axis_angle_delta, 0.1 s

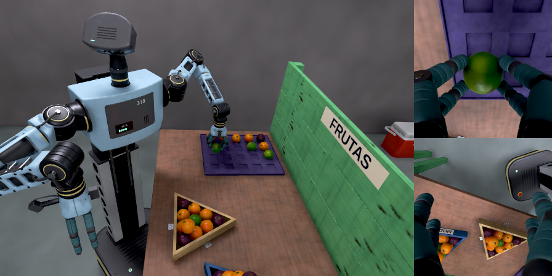R 401 -317 324, 0 0 -100, -96 29 0, 112, tips 19 -66 131, 19 66 131, -19 66 131, -19 -66 131. L 179 435 97, 0 0 -100, 63 78 0, 33, tips 18 25 131, 19 -25 131, -19 -26 131, -19 26 131. Base. Camera 891 -398 928, -56 59 -58, 68 73 8

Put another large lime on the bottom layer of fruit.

right position: 0.0 0.0 0.0
left position: 4.6 -2.6 3.1; rotation: 0.00 0.01 -1.00 5.1; gripper: 1.8; thumb: 0.0 -0.4 -0.1; index: 0.0 0.8 -0.2; middle: 0.0 0.8 -0.2; ring: 0.0 -0.8 -0.2
base: 0.0 0.0 0.0
